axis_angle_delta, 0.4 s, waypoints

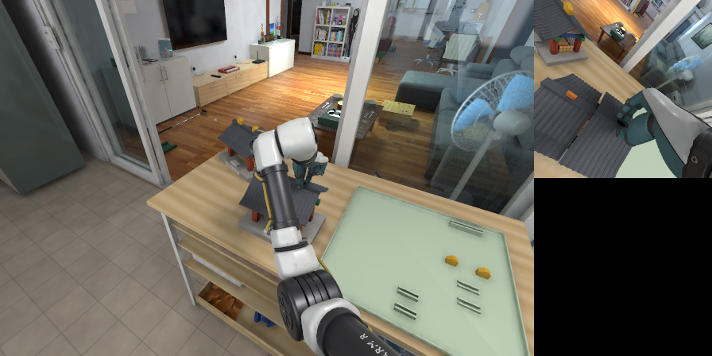R 596 -277 201, 2 -1 -100, 71 -70 2, 11, tips 15 32 124, 23 58 125, 5 57 125, -10 43 56, -22 42 51. Base. Camera 93 -27 630, 77 -22 -60, -27 -96 1

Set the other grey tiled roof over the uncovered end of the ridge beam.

position: 0.0 0.1 -1.1; rotation: -0.64 0.76 0.01 1.4; gripper: 0.0; thumb: 0.2 2.0 -0.7; index: -0.1 -1.0 -0.4; middle: 0.0 -1.0 -0.5; ring: 0.0 0.0 0.0; little: 0.1 -0.1 0.1
base: 0.0 0.0 0.0
